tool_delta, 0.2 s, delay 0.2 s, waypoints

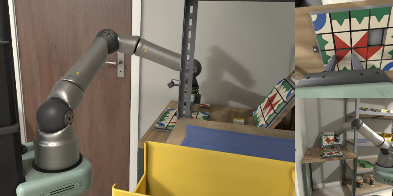R 190 410 1166, 0 100 0, 28 0 96, 47. Base. Camera 443, 1 27 96, 100 -3 0

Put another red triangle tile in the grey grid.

R500499506500500500514 B500500500
